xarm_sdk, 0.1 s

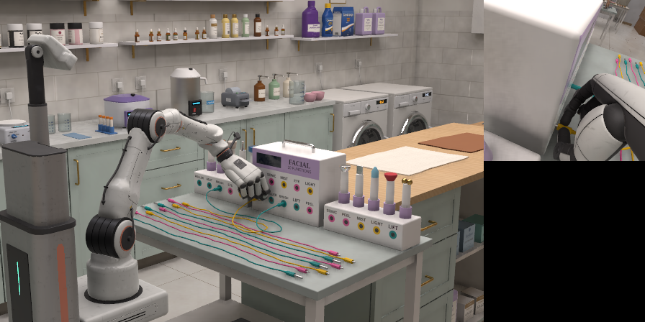R 743 64 48, 35 2 -94, 1 -100 -2, 0, tips 24 53 155, 27 78 158, 9 64 89, -14 61 80, -31 59 72. Base. Camera -1010 -1598 746, 69 69 -22, 70 -71 0
arm.set_servo_cartesian([743.0, 63.7, 47.6, -178.6, -20.7, -0.1])
arm.set_gripper_position(0)
arm.move_thumb(23.7, 53.1, 154.7)
arm.move_index(27.5, 78.5, 157.5)
arm.move_middle(9.3, 63.7, 89.1)
arm.move_ring(-14.1, 60.8, 79.9)
arm.move_little(-31.1, 59.4, 72.4)
base.move(0.0, 0.0, 0.0)

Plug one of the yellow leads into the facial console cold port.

arm.set_servo_cartesian([746.1, 64.3, 48.7, -178.7, -20.8, 0.1])
arm.move_thumb(28.5, 73.9, 142.7)
arm.move_index(30.0, 56.9, 143.9)
arm.move_middle(9.3, 63.7, 89.9)
arm.move_ring(-14.4, 61.0, 80.4)
arm.move_little(-30.4, 59.4, 72.4)
base.move(0.2, 0.0, 0.0)
